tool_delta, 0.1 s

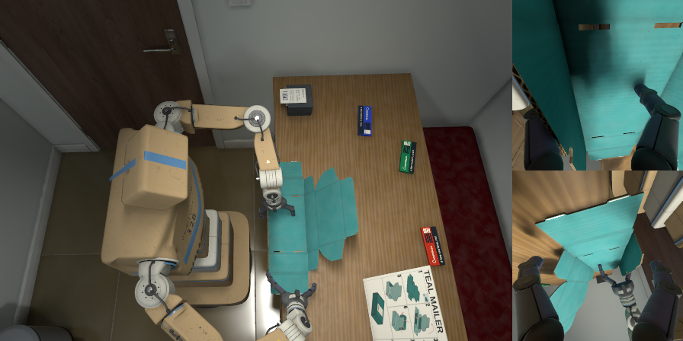R 92 1437 178, -2 70 71, -96 -22 18, 126, tips 0 -89 137, 0 87 138. L 47 1492 440, 11 98 -14, 99 -10 3, 107, tips 0 65 145, 0 -58 147. Base. Camera 1501, -2 92 39, 100 3 0

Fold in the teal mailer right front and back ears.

R506499515500492480500t500494495i500507495 L502497508506500500485t500493502i500500500 B500500500
